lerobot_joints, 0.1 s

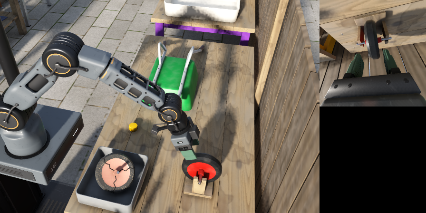R joints -8 36 89 -4 30 8, 643 78 182, 41 2 -91, -6 100 0, 52. Torso joints 463. Camera 722 -634 1026, -19 71 -68, 96 27 1
{"j1.pos": -8.3, "j2.pos": 36.5, "j3.pos": 88.7, "j4.pos": -4.0, "j5.pos": 30.5, "j6.pos": 7.8, "grip.pos": 55, "t1.pos": 463.1}

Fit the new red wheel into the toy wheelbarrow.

{"j1.pos": -8.4, "j2.pos": 40.3, "j3.pos": 86.6, "j4.pos": -4.4, "j5.pos": 28.8, "j6.pos": 8.2, "grip.pos": 55, "t1.pos": 463.0}
